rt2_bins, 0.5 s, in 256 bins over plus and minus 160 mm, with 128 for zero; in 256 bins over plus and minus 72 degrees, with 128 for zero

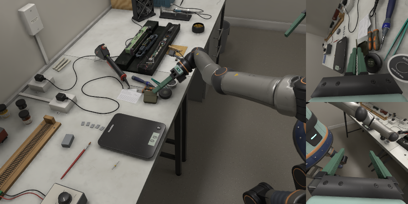R 364 -63 264, -16 84 -52, 98 18 -1, 80. L 587 411 47, 1 88 -48, 58 -40 -71, 3. Camera -225 730 796, 69 -26 -68, -41 -91 -7

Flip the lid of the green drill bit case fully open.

0 128 128 128 128 128 128 0 121 132 136 114 108 129 255
